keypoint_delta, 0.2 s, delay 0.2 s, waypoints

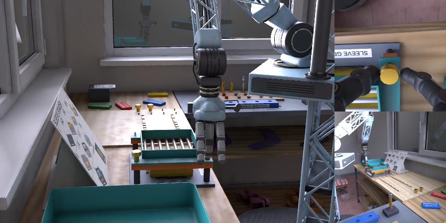R 128 507 1335, 0 100 0, 0 0 -100, 31, tips 0 -29 176, 30 124 157, 0 26 178, -30 125 157. Base. Camera 627, 0 28 96, 100 0 0

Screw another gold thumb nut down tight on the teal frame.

R500500501500500479500500521t500515495i500495504m500477492r500495505 B500500500
